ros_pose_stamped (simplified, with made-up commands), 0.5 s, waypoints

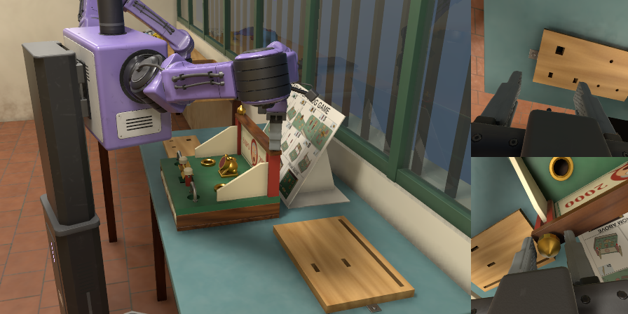R 370 -263 218, -1 0 -100, 57 82 0, 38. L 401 370 171, 0 0 -100, -20 -98 0, 69. Base. Camera -299 -1202 653, 47 80 -38, 86 -50 0
right_pose: {position: {x: 0.3696, y: -0.2629, z: 0.2184}, orientation: {x: -0.299, y: -0.954, z: 0.001, w: 0.002}}
right_gripper: {position: 0.0379}
left_pose: {position: {x: 0.4010, y: 0.3696, z: 0.1710}, orientation: {x: 0.995, y: -0.100, z: 0.001, w: 0.001}}
left_gripper: {position: 0.0690}
base: {forward: 0.0000, left: 0.0000, turn_left: 0.000}

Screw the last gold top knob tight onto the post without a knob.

right_pose: {position: {x: 0.3699, y: -0.2609, z: 0.2183}, orientation: {x: 0.097, y: -0.995, z: 0.001, w: -0.001}}
left_pose: {position: {x: 0.4010, y: 0.3696, z: 0.1709}, orientation: {x: 0.995, y: -0.100, z: 0.001, w: 0.001}}
base: {forward: -0.0001, left: 0.0000, turn_left: 0.000}
